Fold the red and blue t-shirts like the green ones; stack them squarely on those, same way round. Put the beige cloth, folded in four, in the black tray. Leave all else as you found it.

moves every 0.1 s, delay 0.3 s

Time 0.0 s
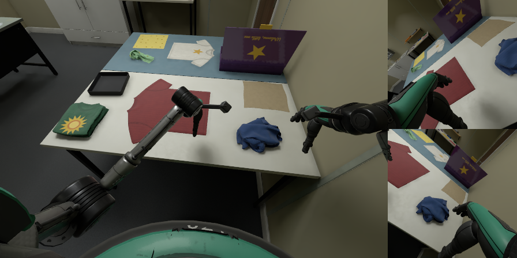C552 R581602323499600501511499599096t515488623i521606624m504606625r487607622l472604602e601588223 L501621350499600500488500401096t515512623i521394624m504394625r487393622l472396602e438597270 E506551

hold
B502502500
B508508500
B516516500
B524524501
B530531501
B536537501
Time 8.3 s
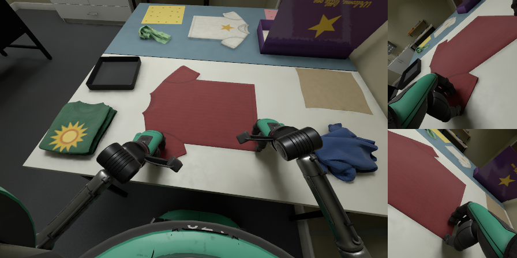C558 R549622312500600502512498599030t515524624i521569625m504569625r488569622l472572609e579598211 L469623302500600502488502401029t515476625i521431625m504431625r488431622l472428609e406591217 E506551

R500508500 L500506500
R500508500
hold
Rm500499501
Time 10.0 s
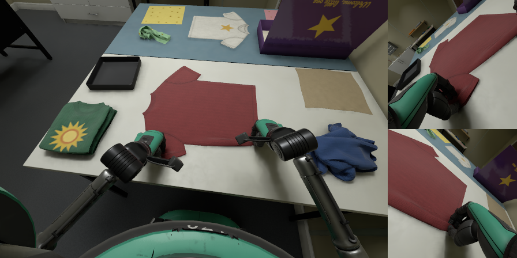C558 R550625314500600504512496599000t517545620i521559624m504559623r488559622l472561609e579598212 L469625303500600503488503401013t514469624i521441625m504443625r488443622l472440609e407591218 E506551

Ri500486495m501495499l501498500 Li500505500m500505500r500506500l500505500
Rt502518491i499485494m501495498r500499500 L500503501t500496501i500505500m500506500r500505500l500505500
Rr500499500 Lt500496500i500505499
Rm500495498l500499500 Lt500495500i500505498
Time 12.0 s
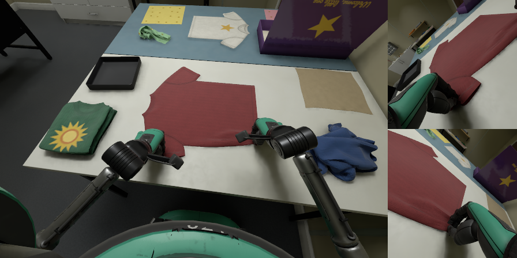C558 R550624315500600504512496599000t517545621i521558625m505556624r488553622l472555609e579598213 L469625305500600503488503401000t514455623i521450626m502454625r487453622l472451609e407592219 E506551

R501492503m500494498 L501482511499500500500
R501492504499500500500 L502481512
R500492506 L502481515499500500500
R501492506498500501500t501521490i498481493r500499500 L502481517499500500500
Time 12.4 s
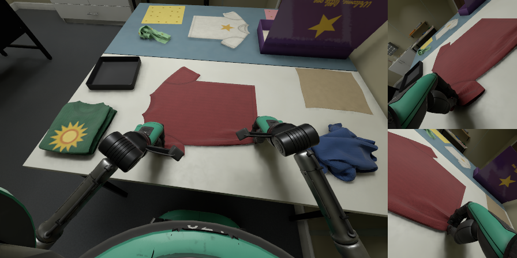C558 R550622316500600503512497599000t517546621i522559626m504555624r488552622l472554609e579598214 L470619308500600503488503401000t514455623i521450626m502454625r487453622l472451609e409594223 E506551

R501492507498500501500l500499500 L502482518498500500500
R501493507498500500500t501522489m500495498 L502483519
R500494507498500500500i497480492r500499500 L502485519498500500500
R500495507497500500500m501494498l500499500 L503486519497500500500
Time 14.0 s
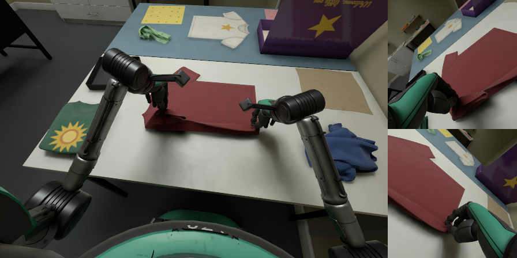C558 R551615324499600492512508599000t517547622i528555626m504552624r488549622l472551609e577598231 L473600333499600492488492401000t514455623i521450626m503454625r487453622l472451609e425596258 E506551

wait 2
Ri495481492
hold
R501500501499500501500 L500500502499500500500
R501500502497500501500 L500500506497500501500
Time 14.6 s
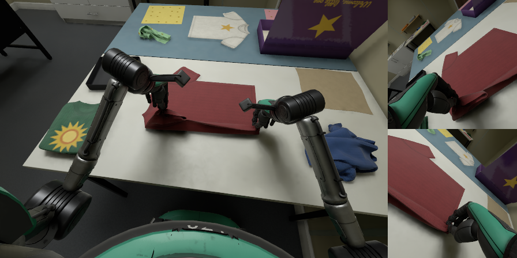C558 R551615324499600492512508599000t516548621i524557626m504552624r488548622l473550609e577598231 L473600333499600492488492401000t514455623i521450626m503454625r487453622l472451609e425596258 E506551

R501500503495500501500 L501501509495500501500
R500500504494500500500 L502502511494500501500
R500500505494500500500 L502503513493500501500
R500501505493500501500 L501504515492500501500
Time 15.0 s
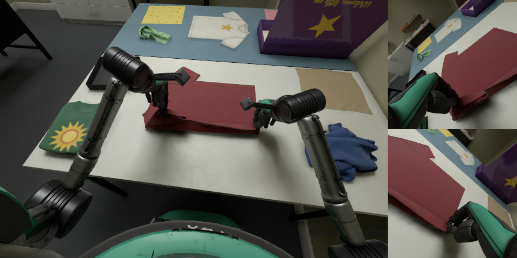C558 R551615324498600490512510599000t516548621i522557626m504552624r488548622l473550609e577598232 L473600334498600490488490401000t514455623i521450626m503454625r487453622l472451609e425596260 E506551

R501501506492500501500 L502505516492500501500
R501501507492500501500 L502506517492500501500
R501501507491500501500 L502507518491500501500
R501501506491500501500 L502509519491500501500
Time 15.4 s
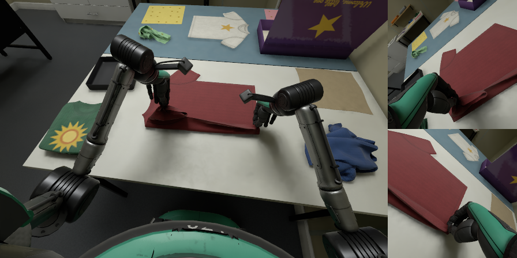C558 R551615326497598481511519598000t517548621i522557626m504552624r488548622l473550609e575598237 L474601338497598480488480403000t514455623i521450626m503454625r487453622l472451609e429593267 E506551

R501501507491500501500i498480491 L502510519491500501500
R500502507491500501500 L503511518491500501500e507486520
R501503507491500501500 L503512518491500501500e502483521
R501504506491500501500 L502514519492499501500e502483520
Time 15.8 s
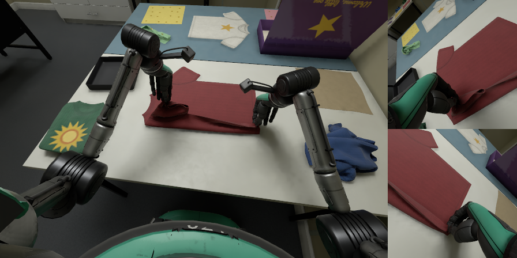C558 R551616328496595469511531594000t517548621i521557626m504552624r488548622l473550609e574596245 L474604345495595468488468406000t514455623i521450626m503454625r487453622l472451609e434589274 E506551

R501504506491500501500 L501515519493499501500e504483518
R501504506492500501500 L502516517493500500500e504483517
R501504506493500501500 L502515515494500500500e503482517
R500505505493500501500e502492513 L502515514494500501500e503482516
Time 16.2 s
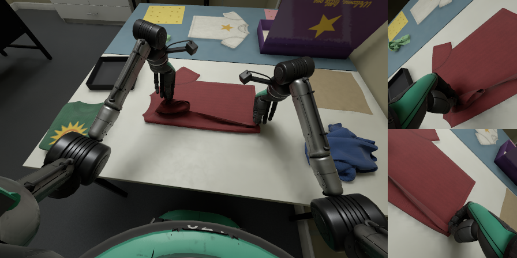C558 R551617330494590456510544589000t515548621i518557626m504552624r488548622l473550609e572592254 L475610353494589455490454412000t514455623i521450626m503455625r487453622l472451609e436581285 E506551

R500504504494500501500e505492512 L502514513495500501500e505482515
R501503503495500500500e506492510 L502513512496500500500e507484513
R501502502497500500500e503494507 L501509508497500500500e506489508
R501501501 L500504504
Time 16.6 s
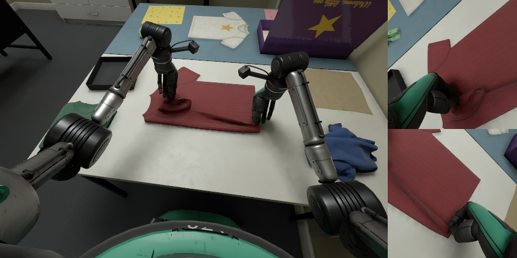C558 R552619332493585448509553584000t515548621i518558626m504552624r488548622l473550609e571590258 L476615358493585447490447416000t514455623i521450626m503455625r487453622l472451609e438576290 E506551

hold
hold
hold
hold
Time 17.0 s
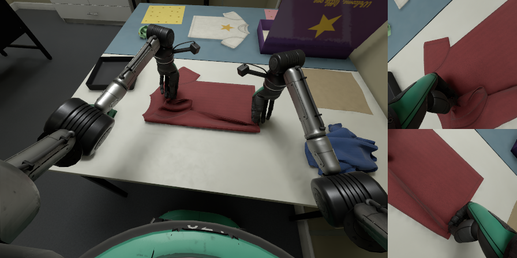C558 R552620333493582443509557582000t515548621i518558626m504552624r488548622l473550609e573588261 L476619361492582443490442419000t514455623i521450626m503455625r487453622l472451609e440570294 E506551

hold
R500500500499500500500 Lt504475487
Rt502516492i502484493m501497498r500503500l499503500 Lt503481490i499513494m502503497r500497500l499497500
Rt501498499i502497497m500506500r500507500l498510501 Lt502499498i500498500m501490501r500490500l499491501
Rt499481503i502508499m500514501r500518500l499517501 Lt500516502i501485501m501482501r499481501l500481500
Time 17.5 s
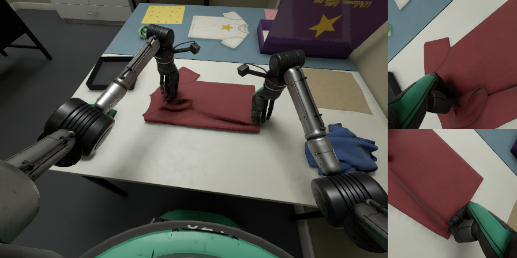C558 R552620333493582444509557582000t515548621i518558626m504552624r488548622l473550609e573588261 L477619362492582443490443419000t514455623i521450626m503455625r487453622l472451609e440571294 E506551

Rt498476503i501510499m500515501r500515500l501517500 Lt499521502i499483500m500482500r500485500l500483500
Rt499477503i501511500m500512501r500509499 Lt500519502i499487500m501489499r501493499l501490499
Rt500490501i500506500m500505500r500506500l501506499 Lt500509501i498493499m500492500r501494499l501494500
Ri500501500m500501500 Lr500495500l501497500
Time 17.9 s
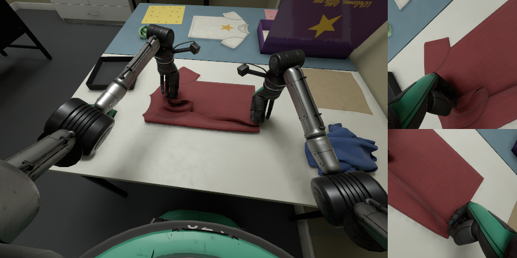C558 R552620333493582443509557581015t515534623i521564625m504564625r488563622l472566610e573587261 L476619362492582443490443419013t515466624i523438626m504439626r487437622l472435610e440571294 E506551

Rt500501500l500501500
Lm500499500
hold
hold
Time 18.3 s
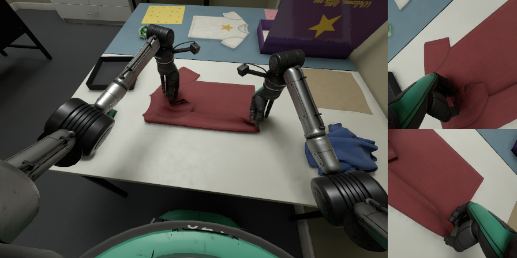C558 R552620333493582443509557581031t515524624i521569625m504569625r488569622l473572609e573587261 L476619362492582443490443419029t515476625i521432625m504432625r488432622l473429609e440571294 E506551

hold
R500499500502500500500 L500500500501500500500
R500500500504500500500 L500500500503500499500
R500501500506500500500 L500500500505500499500
R500501501506500499500 L500500501506500499500
R500501501507500499500 L501501502507500500500
R500501503508500499500 L501501503507500499500
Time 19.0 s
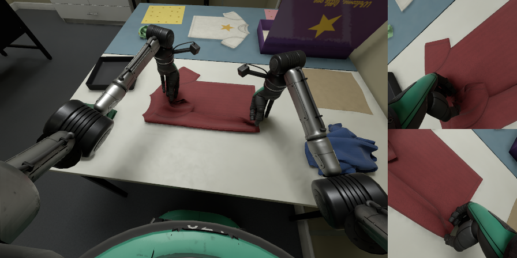C558 R552620333493584447509553584029t515524624i521569625m504569625r488569622l473572609e573589259 L477619362493584446490446417029t515476625i521431625m504431625r488431622l473429609e439572292 E506551

R500502504508500499500 L501502503508500499500
R501501505509500499500 L500501505509500499500
R500501505510500499500 L501501505509500499500
R501500506510500499500 L502500507509500499500
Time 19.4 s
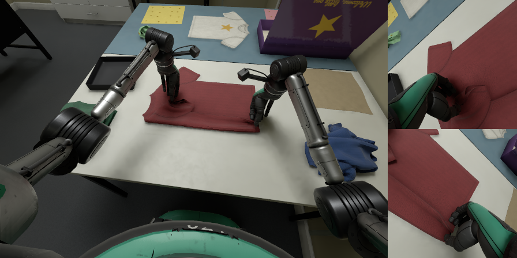C558 R552621335494589455510546588029t515524624i521569625m504569625r488569622l473572609e574590257 L477620363494588454489453412029t515476625i521431625m504431625r488431622l473429609e437574291 E506551

R501501508511500499500 L502501507509500499500
R501501509511500499500 L502501508510500499500
R501501510511500499500 L501501509510500499500
R501500512511500499500 L502500511511500498500
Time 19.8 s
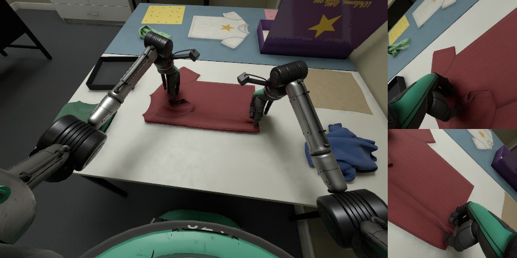C558 R552621338496594467511533594029t515524624i521569625m504569625r488569622l473572609e575592253 L478621366495594465488465407029t515476625i521431625m504431625r488431622l473429609e434577288 E506551

R502500515512500498500 L503500514511500498500
R502501518512500498500 L504500517511500498500
R502501519512500499500 L504500518510500499500
R502500519511500499500 L503500518510500499500
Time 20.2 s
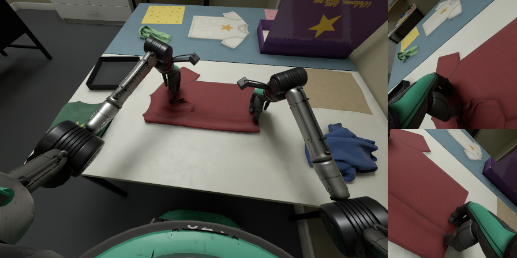C558 R553622343497598482511518598029t515524624i521569625m504569625r488569622l473572609e576593250 L478621371497598479488479403029t515476625i521431625m504431625r488431622l473429609e432579286 E506551

R502498518509500499500 L502500515510500499500
R502495517507500499500 L502500511510499499500
R502491516505500500500 L501496507508499499500
R502487515503500500500 L501490505505500499500
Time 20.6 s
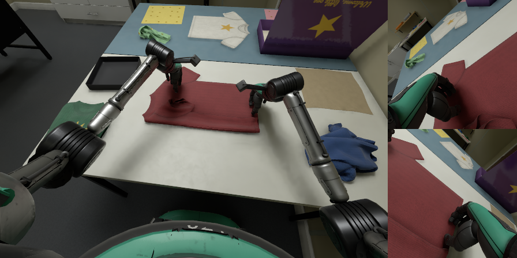C558 R554622352500600499512501599029t515524624i521569625m504569625r488569622l473572609e576593249 L480621379499600495487495401029t515476625i521431625m504431625r488431622l473429609e433580285 E506551

R502482515503500500500 L500484504504500499500
R502480514503501499500 L501480504504500500500
R502479513 L500478502503500500500
R501480512502500500500 L500477501503500500500
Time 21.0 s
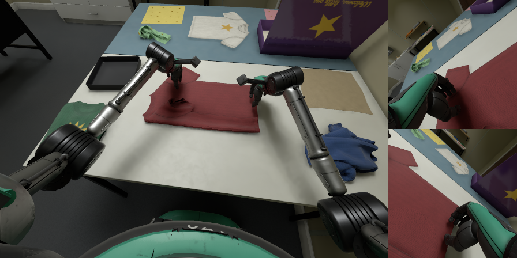C558 R555617359500600504511496599029t515524624i521569625m504569625r488569622l473572609e575592253 L481618382500600503488503401029t515476625i521431625m504431625r488431622l473429609e432580285 E506551

R501481511502500500500 L500479501
R501483509502500500500 L500480501502500499500
R501488506 L500486500
R501494503501500500500
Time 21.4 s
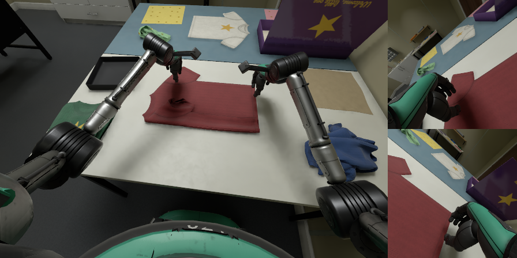C558 R555609364500600507512493599029t515524624i521569625m504569625r488569622l473572609e575589258 L481609383500600508488508401029t515476625i521431625m504431625r488431622l473429609e431579286 E506551

hold
hold
L500500492e493501497
L499500483
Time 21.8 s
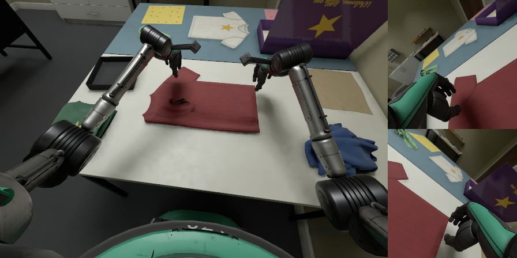C558 R556606365500600509512491599029t515524624i521569625m504569625r488569622l473572609e575588260 L481606383501600509488509401029t515476625i521431625m504431625r488431622l473429609e431579286 E506551

L498501475499500501500
L498502472498500501500
L498504469
L498506467498500500500
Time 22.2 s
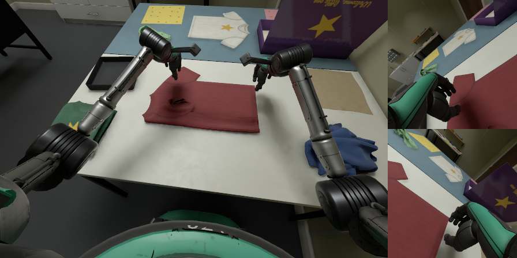C558 R556606365500600509512491599029t515524624i521569625m504569625r488569622l473572609e575588259 L480606378501600508488508401029t515476625i521431625m504431625r488431622l473429609e427581283 E506551

L497507466497500500500
L497508465497500500500
L497510465497500500500
L497512466
